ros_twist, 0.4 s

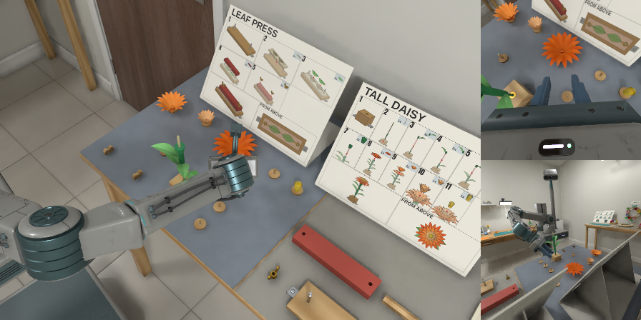R 623 -257 917, 45 55 -70, 77 -64 0, 36. Camera 174 -798 1793, 41 47 -78, 76 -65 0

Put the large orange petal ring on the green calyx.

twist: {linear: {x: 0.041, y: 0.052, z: -0.076}, angular: {x: 0.00, y: 0.00, z: 0.00}}
gripper: {position: 0.072}
